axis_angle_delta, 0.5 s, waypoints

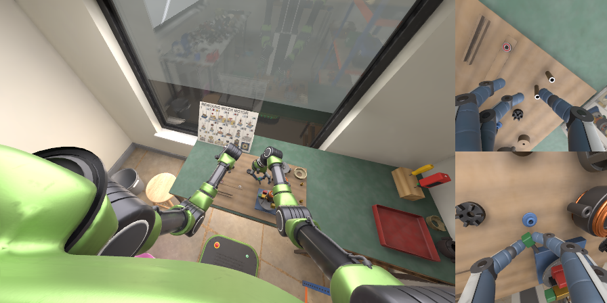R 548 -53 56, -19 -20 -96, -3 -98 21, 36, tips 0 -17 145, 12 9 147, -12 61 146. L 565 154 110, -3 -2 -100, 87 50 -3, 37, tips 0 21 146, 12 -49 147, -12 -18 147. Base. Camera 103 22 947, 54 17 -82, 29 -96 0

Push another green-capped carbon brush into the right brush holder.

right position: 3.6 -4.9 2.8; rotation: -0.02 0.00 1.00 40.4; gripper: 2.1; thumb: 0.0 0.4 -0.1; index: 0.0 -0.6 -0.2; middle: 0.0 0.0 0.0
left position: 0.0 0.0 0.0; gripper: 3.7; thumb: 0.0 0.0 0.0; index: 0.0 0.0 0.0; middle: 0.0 0.0 0.0
base: 0.0 0.0 0.0
